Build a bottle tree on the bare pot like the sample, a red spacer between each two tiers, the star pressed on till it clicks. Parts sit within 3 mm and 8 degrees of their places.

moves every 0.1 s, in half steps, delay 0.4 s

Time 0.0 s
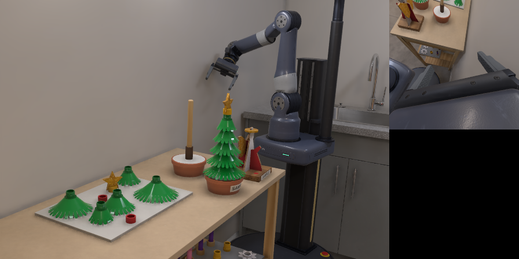C513 R529576793462567436409462515110e602502775

hold
B499502498
B498506493
B497511485
B495517477
B493523470
B492529464
B490534457
B489539450
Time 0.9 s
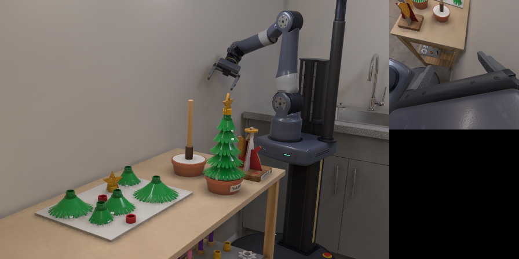C513 R533577795460567437409462518110e606502774

B488544444
B487549438
B487552434
B486556429
B485559426
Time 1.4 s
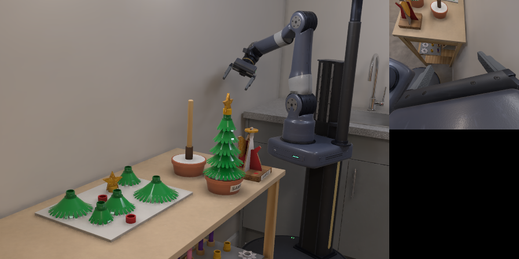C513 R555577800449567445414462534110e623502766

B485560424
B485562420
B485564418
B484566417
B484565418
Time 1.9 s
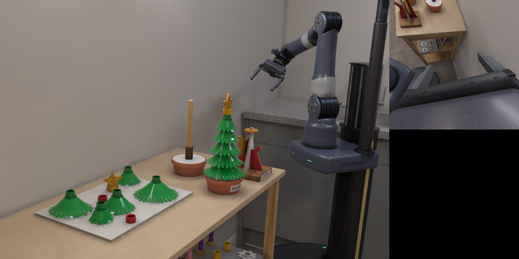C513 R589576799437567461426462556110e646502748

B484565417
B484565418
B484564418
B485562421
B486560425
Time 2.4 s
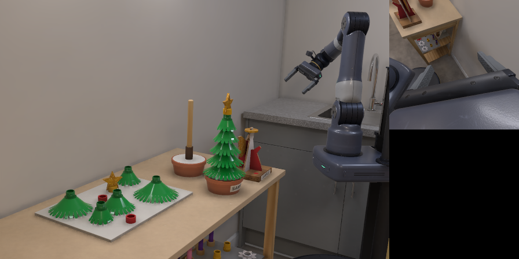C513 R627576787427566482447462576110e665502722

B486556429
B487552433
B487550436
B488545443
B489540449
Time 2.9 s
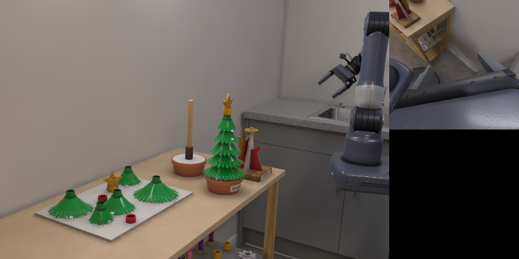C513 R656576766425567504471462588110e674502692

B490535455
B491531461
B493526467
B494519475
B496513483
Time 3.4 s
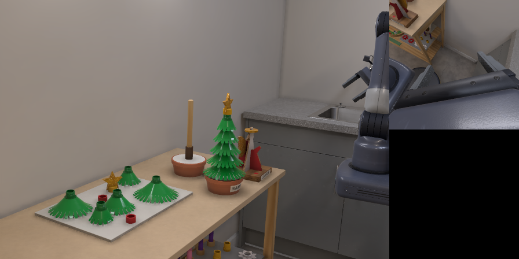C513 R673576746428567520490462592110e675502670

B498508490
hold
hold
hold
hold
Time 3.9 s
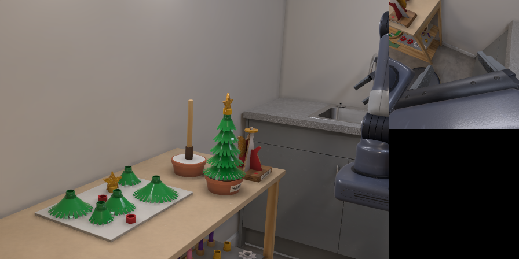C513 R679576736430567526498462593110e674502661

hold
B500503500
B501508500
B501515500
B501522500
B502528500
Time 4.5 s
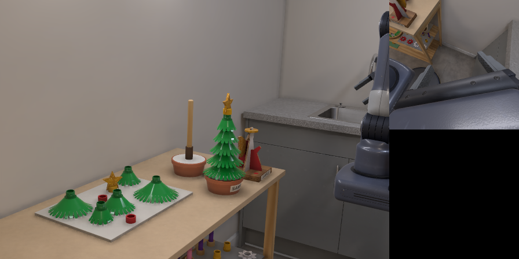C513 R679577736430567526498462593110e674502661

B502534500
B503540500
B503547500
B503552500
B504556500
